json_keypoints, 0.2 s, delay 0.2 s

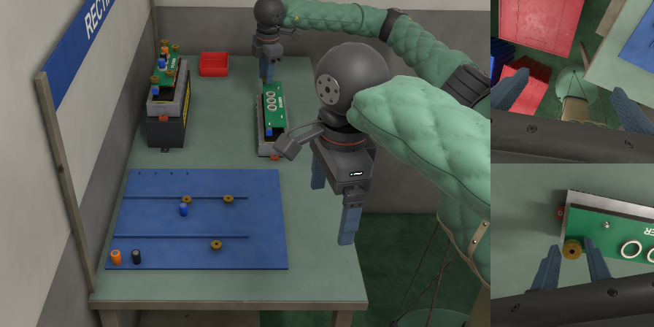R 485 -647 119, 0 0 -100, -22 98 0, 32. L 607 208 368, 0 0 -100, 0 -100 0, 110. Base. Camera 853 729 876, -17 -77 -61, -98 21 2
{"right": {"points": [485.1, -646.9, 239.3, 490.7, -672.9, 119.4, 479.3, -622.0, 119.1]}, "left": {"points": [606.8, 207.6, 488.3, 606.5, 142.8, 368.3, 606.5, 272.8, 368.4]}, "base": [0.0, 0.0, 0.000]}

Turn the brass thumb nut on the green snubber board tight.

{"right": {"points": [484.5, -647.4, 238.5, 508.0, -659.2, 118.5, 461.3, -636.0, 118.4]}, "left": {"points": [606.7, 207.9, 488.2, 606.5, 143.0, 368.1, 606.4, 273.0, 368.2]}}
